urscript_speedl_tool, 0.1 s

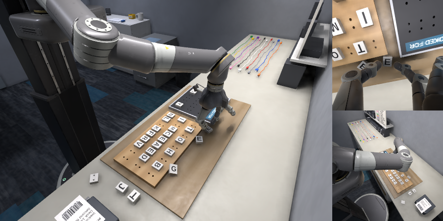R 177 535 608, 0 100 0, 79 0 61, 31, tips 0 -28 176, 30 123 159, 0 27 178, -30 125 157. Camera 1373, -1 60 80, 100 2 0

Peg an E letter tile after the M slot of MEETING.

speedl(in_tool([0.000, 0.000, 0.027, 0.00, 0.00, 0.00]), a=5)
rq_move(201)
set_thumb([0.000, 0.000, 0.000])
set_index([0.000, 0.000, 0.000])
set_middle([0.000, 0.000, 0.000])
set_ring([0.000, 0.000, 0.000])
